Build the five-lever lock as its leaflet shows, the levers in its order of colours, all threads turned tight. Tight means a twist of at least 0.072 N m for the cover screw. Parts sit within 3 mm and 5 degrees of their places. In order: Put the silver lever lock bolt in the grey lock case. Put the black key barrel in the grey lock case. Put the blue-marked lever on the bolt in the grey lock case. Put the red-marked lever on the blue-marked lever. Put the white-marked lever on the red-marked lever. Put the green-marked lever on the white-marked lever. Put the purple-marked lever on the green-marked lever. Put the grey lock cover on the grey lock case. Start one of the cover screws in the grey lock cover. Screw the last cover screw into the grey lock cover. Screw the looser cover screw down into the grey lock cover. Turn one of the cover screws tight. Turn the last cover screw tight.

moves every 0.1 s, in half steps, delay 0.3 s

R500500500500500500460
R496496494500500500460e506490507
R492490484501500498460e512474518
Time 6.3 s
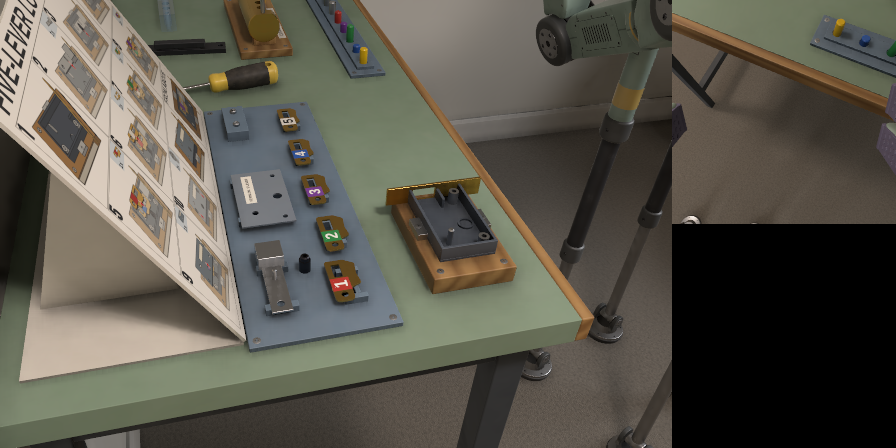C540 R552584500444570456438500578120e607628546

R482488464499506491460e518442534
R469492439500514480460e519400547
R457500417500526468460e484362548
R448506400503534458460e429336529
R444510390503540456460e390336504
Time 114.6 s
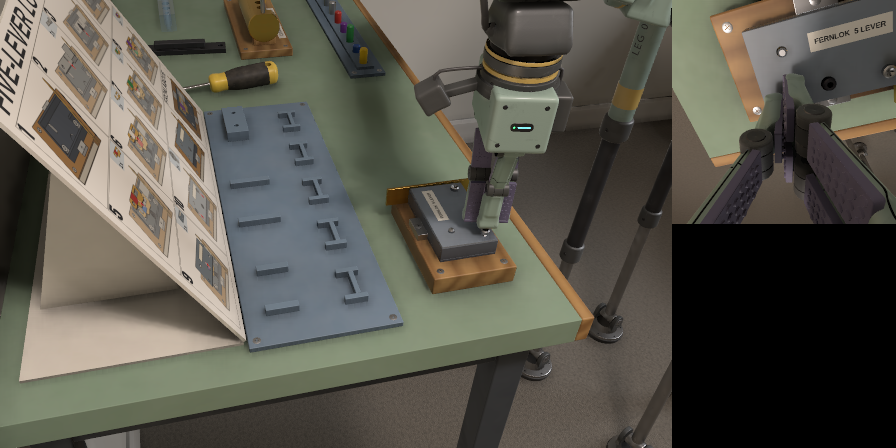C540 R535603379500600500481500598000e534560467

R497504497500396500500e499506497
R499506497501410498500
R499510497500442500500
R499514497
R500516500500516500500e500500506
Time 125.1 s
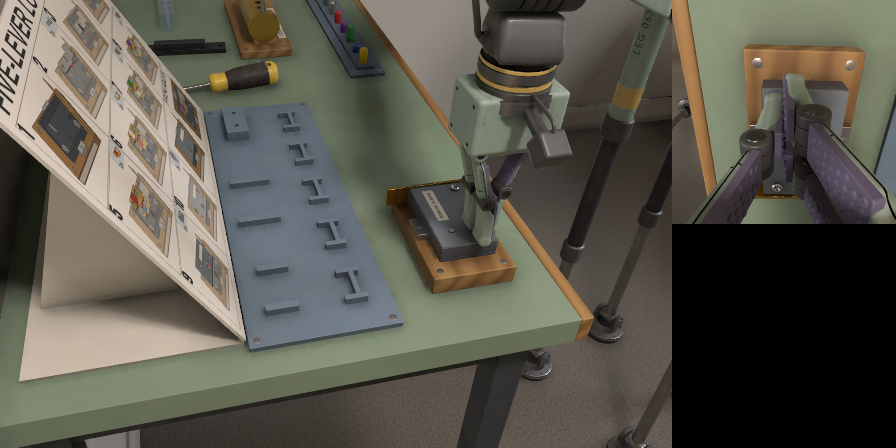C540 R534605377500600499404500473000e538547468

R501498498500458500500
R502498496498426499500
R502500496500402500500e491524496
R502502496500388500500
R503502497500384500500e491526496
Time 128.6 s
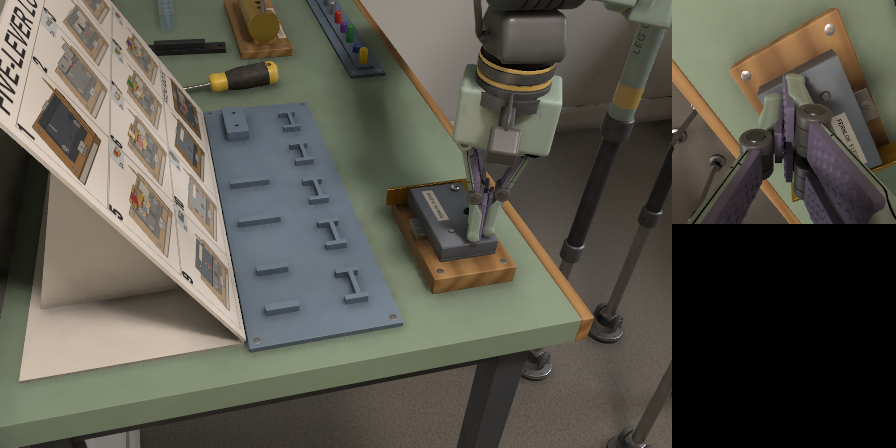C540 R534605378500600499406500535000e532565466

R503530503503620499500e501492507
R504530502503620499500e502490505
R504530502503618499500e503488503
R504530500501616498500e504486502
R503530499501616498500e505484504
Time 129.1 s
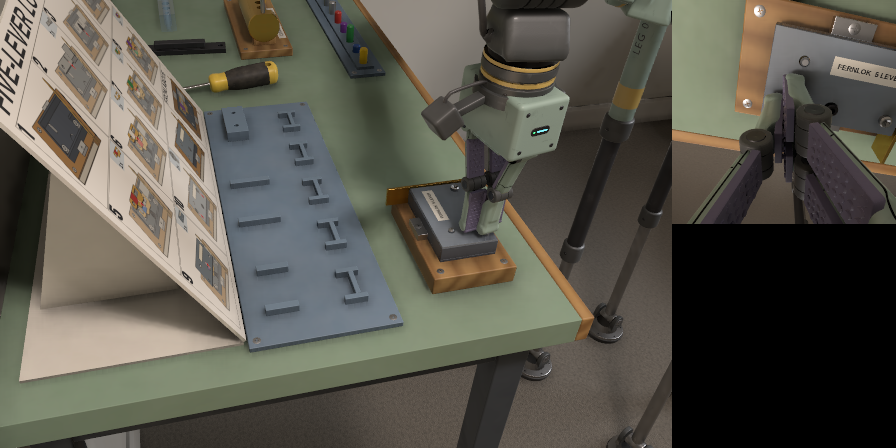C540 R535605379499600499477501597000e534560468

R503530499502616496500e501496498
R503530497503618497500
R502530496503618497500
R502530496501616498500e505486498
R502530496501616498500e507480499
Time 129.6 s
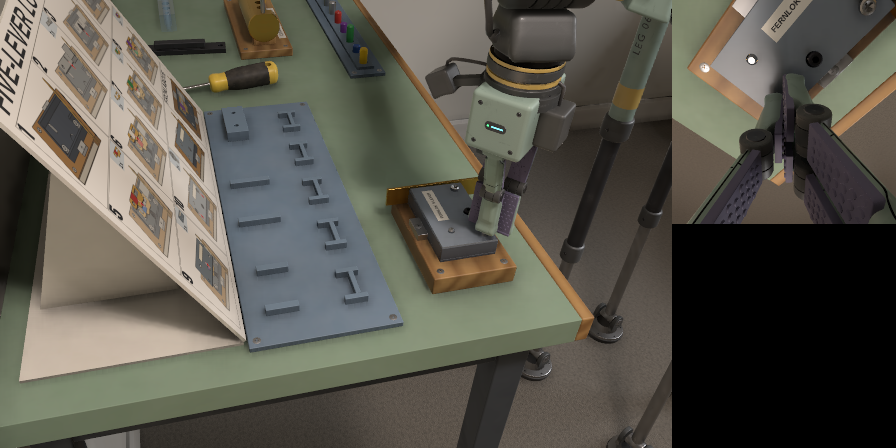C540 R536605378499600499573501568000e535555468

R500530496502616496500
R499530497502616496500e497508497
R497530497501620498500
R497530497501616498500e494516498
R497530497502618496500e494516498
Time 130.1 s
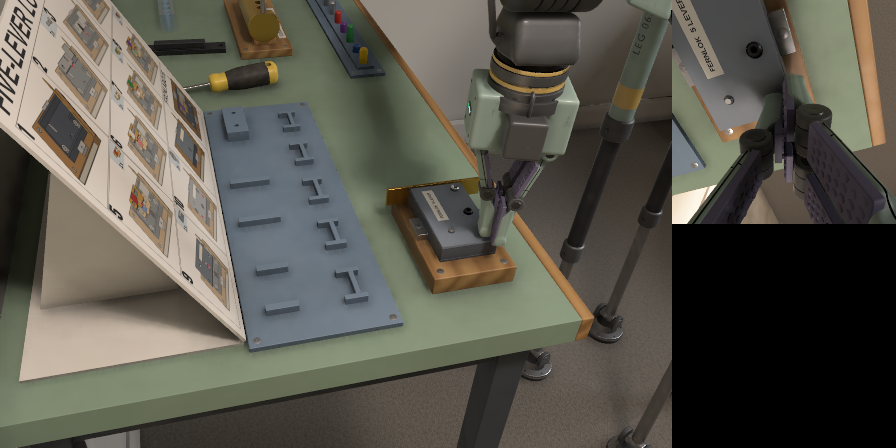C540 R536605377499600499596501471000e537550467

R496530498502618496500
R496530498501616498500e496510498
R496530500501616498500e495516502
R496530500501618498500
R496532500501616498500e498504504
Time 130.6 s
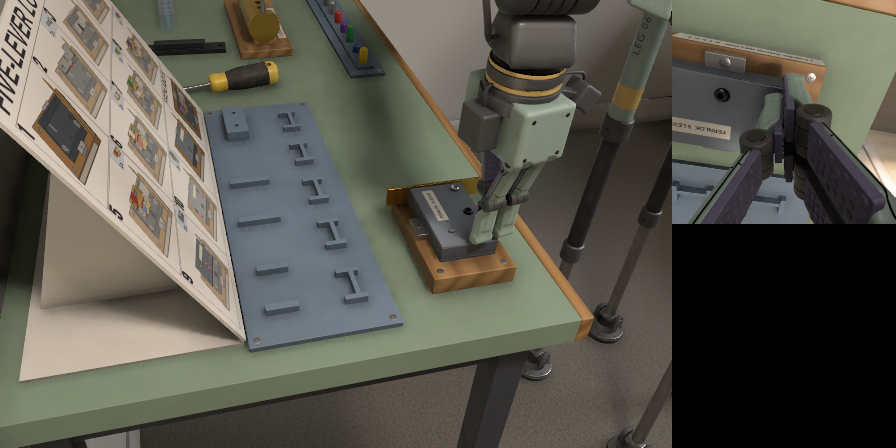C540 R535605376499600500523500403000e537550466

R497532503500618500500e498504506
R497532503500618500500e493518506
R497532503501614498500
R497532503501590498500
R499532502501566498500
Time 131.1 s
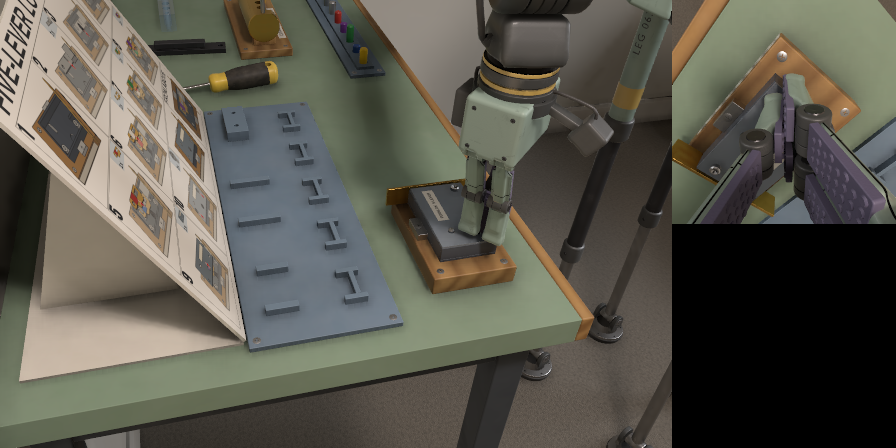C540 R534605377499600500427499432000e537550467

R499530502501536498500
hold
hold
R500516500502502501500
R500504500502498501500
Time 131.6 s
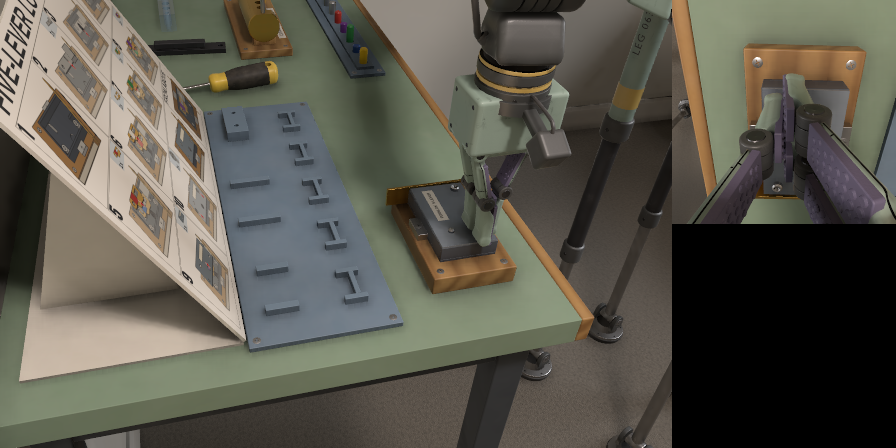C540 R534605377500600499403500474000e537549468

R501498498502480501500
R501494498500456500500e497504497
R500494500500436500500
R498498506500420500500
R496502514501406498500e491526511
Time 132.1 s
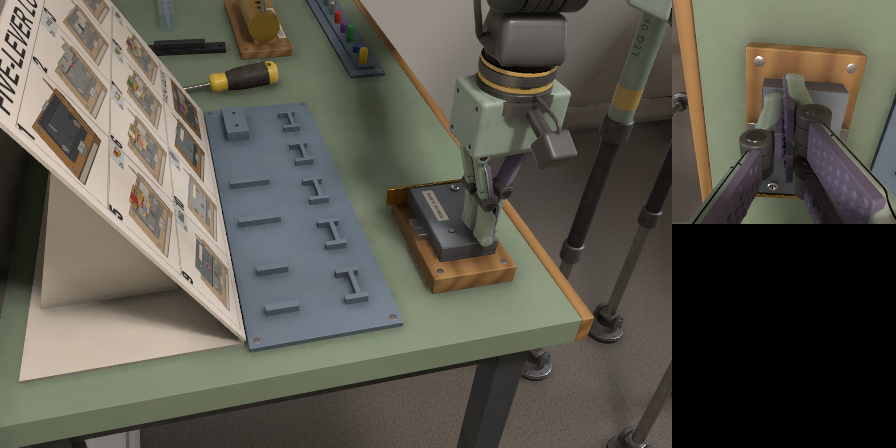C540 R534604377500600500409500459000e537549467

R498502521501396498500e492522518
R497500529500390500500e492526525
R496500531500388500500e492528529
R494502534500392500500e494526530
R496502535500390500500e494528530
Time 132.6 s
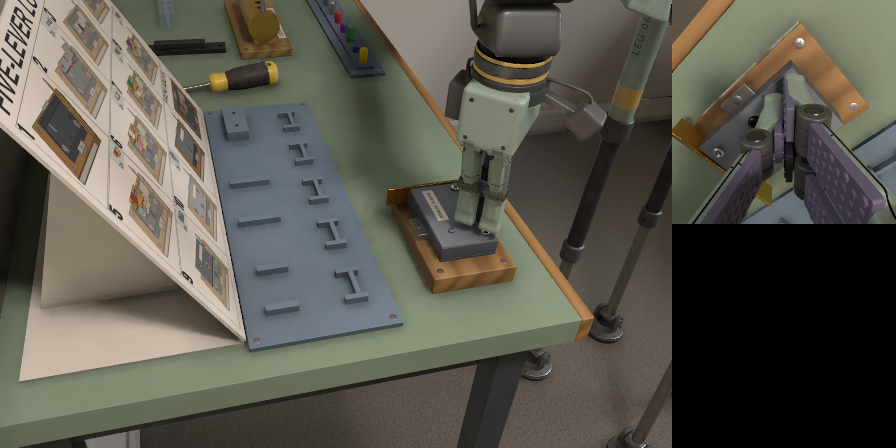C540 R534604381500600500472500404000e535555471

R495502537500390500500e498520532
R493502536500390500500e503500534
R494500534503392499500e504498532
R496500531502392501500e502506527
R497504523500392500500e504498526
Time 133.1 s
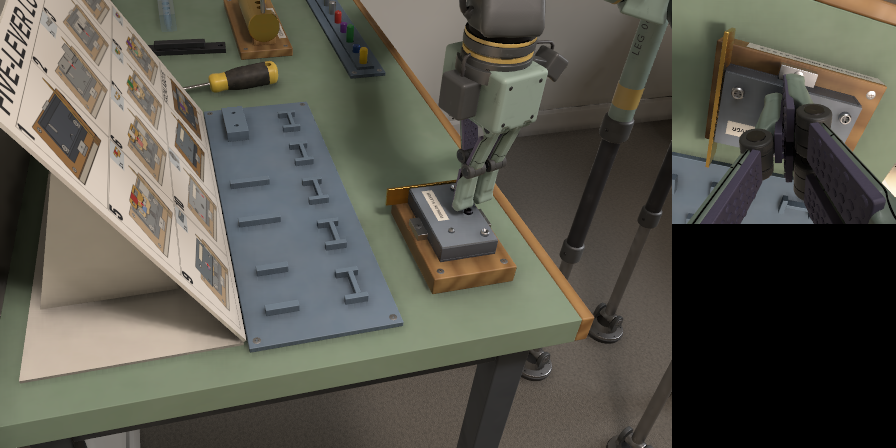C540 R532604391500600499566500425000e534560480

R498506516501392498500e502502516
R501506509501400498500e498510504
R500506504500412500500e502496505
R498510504500444500500e506482507
R499514502e503492503
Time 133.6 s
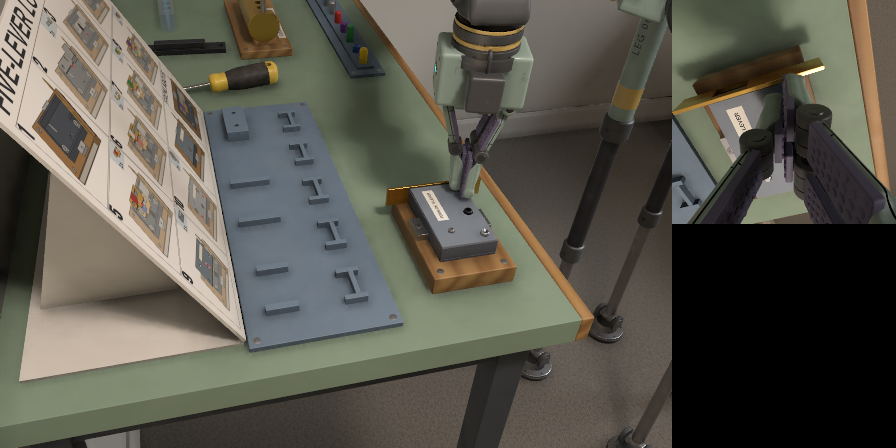C540 R532605396501600500599499511000e535562485

R498518499502516501500
R499522497502546501500
R499526497500578500500e504488502
R497530497501604498500e506482502
R497534497501614498500e501498498
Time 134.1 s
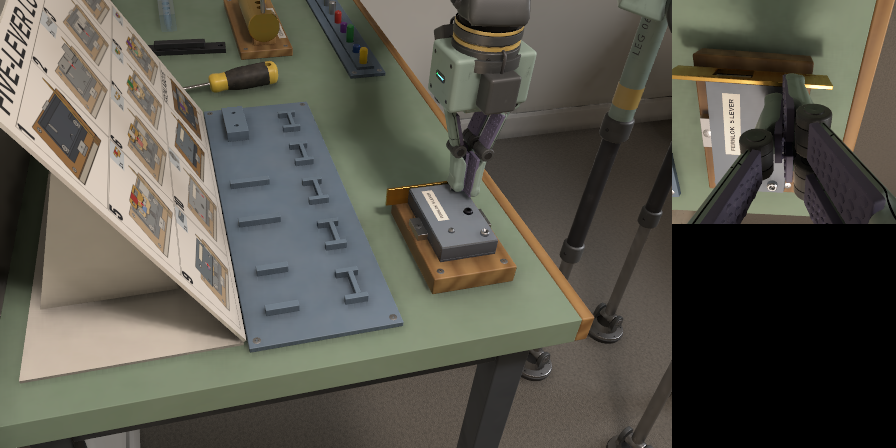C540 R532605396499600500598501522000e536558486

R497538497501618498500e499502497
R496542498502618496500e501496498
R496546498502614496500e504488500
R496546500502616496500e503496499
R496546500502618496500e494518500
